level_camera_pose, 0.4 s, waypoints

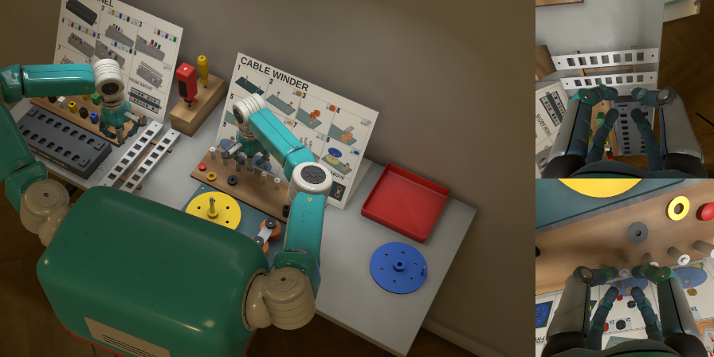R -34 1595 1168, 0 100 -1, 0 1 100, 28, tips 0 -20 123, 21 0 123, 0 21 123, -21 0 123. L -372 1490 1178, 0 100 -1, 18 -1 -98, 28, tips 0 21 123, 21 0 123, 0 -21 123, -21 0 123. Base. Camera 1675, 1 82 57, 100 -1 0
R492899542500600499500501600028t500500500i500500500m500500500r500500500 L407873544500600499518499402028t500500500i500500500m500500500r500500500 B500500500

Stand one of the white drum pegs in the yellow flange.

R492906542500600499500501600017t500505500i494500500m500495500r505500500 Lt500499500
